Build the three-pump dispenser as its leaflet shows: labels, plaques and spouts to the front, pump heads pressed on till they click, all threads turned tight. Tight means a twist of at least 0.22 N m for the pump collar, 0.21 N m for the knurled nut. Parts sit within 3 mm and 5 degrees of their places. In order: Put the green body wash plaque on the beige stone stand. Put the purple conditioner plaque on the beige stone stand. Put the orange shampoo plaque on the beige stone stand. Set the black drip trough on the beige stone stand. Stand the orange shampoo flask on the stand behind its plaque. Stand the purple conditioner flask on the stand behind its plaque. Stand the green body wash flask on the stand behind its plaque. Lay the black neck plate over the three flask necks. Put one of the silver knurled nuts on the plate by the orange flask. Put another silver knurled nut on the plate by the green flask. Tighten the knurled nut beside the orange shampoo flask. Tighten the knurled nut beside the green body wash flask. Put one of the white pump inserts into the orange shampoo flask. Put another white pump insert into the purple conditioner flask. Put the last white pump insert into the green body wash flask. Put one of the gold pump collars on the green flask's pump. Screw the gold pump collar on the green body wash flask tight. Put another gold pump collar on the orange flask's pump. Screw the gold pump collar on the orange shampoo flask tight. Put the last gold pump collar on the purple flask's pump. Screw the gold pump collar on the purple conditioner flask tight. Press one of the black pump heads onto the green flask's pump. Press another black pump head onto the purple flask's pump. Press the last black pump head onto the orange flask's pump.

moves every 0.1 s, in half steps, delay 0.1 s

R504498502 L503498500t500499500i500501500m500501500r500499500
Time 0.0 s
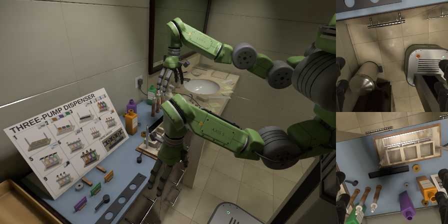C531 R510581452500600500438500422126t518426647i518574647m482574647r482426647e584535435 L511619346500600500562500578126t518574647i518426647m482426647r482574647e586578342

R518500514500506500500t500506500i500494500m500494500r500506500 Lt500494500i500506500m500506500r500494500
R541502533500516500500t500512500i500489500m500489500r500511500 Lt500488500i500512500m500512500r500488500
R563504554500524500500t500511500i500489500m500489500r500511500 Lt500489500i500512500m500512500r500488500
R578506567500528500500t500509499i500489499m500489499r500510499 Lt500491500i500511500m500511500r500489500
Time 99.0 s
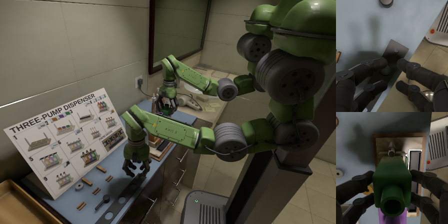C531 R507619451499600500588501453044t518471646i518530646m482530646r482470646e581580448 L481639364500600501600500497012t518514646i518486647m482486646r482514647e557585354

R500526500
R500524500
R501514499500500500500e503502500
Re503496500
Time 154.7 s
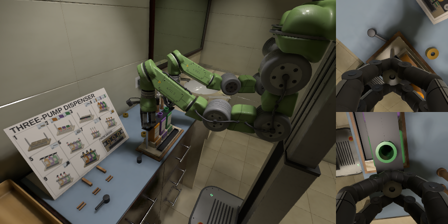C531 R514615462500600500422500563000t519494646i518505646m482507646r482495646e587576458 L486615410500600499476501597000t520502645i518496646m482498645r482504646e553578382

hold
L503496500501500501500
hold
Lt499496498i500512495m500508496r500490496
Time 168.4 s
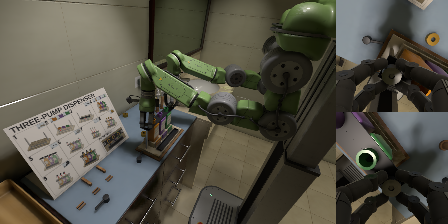C531 R514615462499600501458499591009t518488646i518512647m482512647r482488647e590565457 L486615410500600500504500600009t518512647i518487646m482487646r482513646e555570381

Rt500504500i500495500m500494500r500505500 L503498500499506501500t501500500i500504500m500505500r500496500
R503500500500504500500t500504500i500494500m500494500r500505500 Lt500501500i500504500m500505500r500495500
R503500500500506500500t500501500i500498499m500498499r500501499 L503498500500504500500i500502500m500505500r500495500
R503498500499506501500t500503498i500494497m500494497r500506497 L503498500500504500500i500499500m500505500r500495500
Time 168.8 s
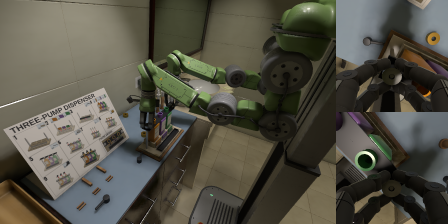C531 R514615462500600501462499592001t518491647i518508647m482507647r482492647e590565457 L486615410500600499507501600005t519511647i518490647m482492647r482508647e555571381

R503500500499528501500t500506497i500491495m500490495r500509495e500500503 L503500500500530500500t500495498i500505498m500504498r500496498e496514501
R503498500500570500500r500508496 L503500500500574500500t500491496i500511495m500508495r500491495
R503498500501598499500i500493497r500508497 L503498500500602500500t500493497i500511496m500508495
R501498499500608500500t500506498m500490496r500509497 L501498501500612500500t500494498i500512495m500509495r500491495
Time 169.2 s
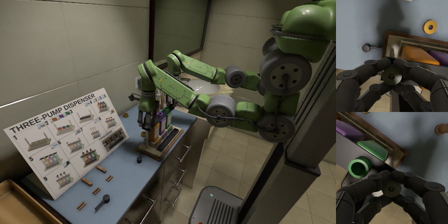C531 R514615462499600500486500599000t518492646i518506645m482506646r482494645e590565458 L486615410500600500533501594003t519509646i518490647m482494646r482507646e555573381

R503496500501610501500t500507497i500492497m500489495r500510496 L503498500501614501500t500494498i500512495m500510495r500490495
R503498500500610500500i500489495m500487494r500511495 L503498500501614499500t500493497i500512494m500511494r500489494e497500500
R503498500500610500500t500507497 L503498500500614500500
R503498500500610500500i500489495r500512495 L504496502500614500500i500512495m500512495r500488495e496498501
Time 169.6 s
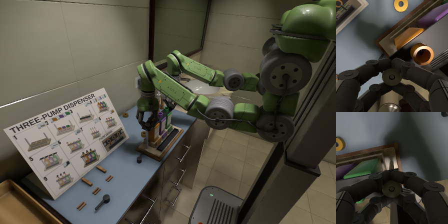C531 R514615462500600501570499571000t519493646i518505646m482506646r482494646e589570457 L486616410500600500596500528000t519506645i518493646m482495645r482507646e554575381

R503498500500608500500t500508497e493510501 L504496502500614500500t499495498i500512495e496496501
R503498500500610500500i500489495e496498501 L504496502500614500500e496494501
R503498500501610499500m500486494e497494500 L504496502500614500500e497496503
R503498500501610499500i500488494m500486493r500512494e494494500 L504498502500616500500t499494497e496496501
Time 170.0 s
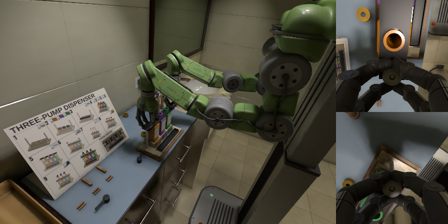C531 R514615462501600500600499497000t519493646i518505646m482506647r482495646e588572458 L486616410500600500584500446000t519505645i518493646m482495646r482507646e554575381

R503498500500610500500 L504498502500616500500i500513494r500487494
R504498502500610500500 L506498500500614500500e497498503
R503498500500610500500e494512503 L506498500500614500500e499492501
R503498500500608500500e496502501 L504498499500614500500e500494503
